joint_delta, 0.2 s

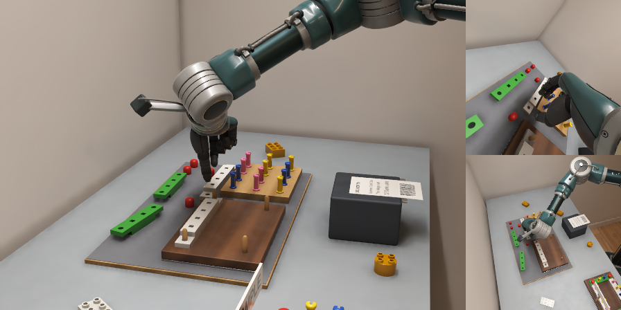R joints 39 97 -69 79 59 -88 124, 223 -733 72, -17 -12 -98, -66 -73 20, 34, tips 15 22 124, 23 71 125, 6 71 125, -10 40 66, -22 39 59. Torso joints 668. Base. Camera 829 74 443, -60 -73 -33, -77 64 0

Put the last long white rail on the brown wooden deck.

R498463506412515456544499t500499500r500500499l500500500 B500500500
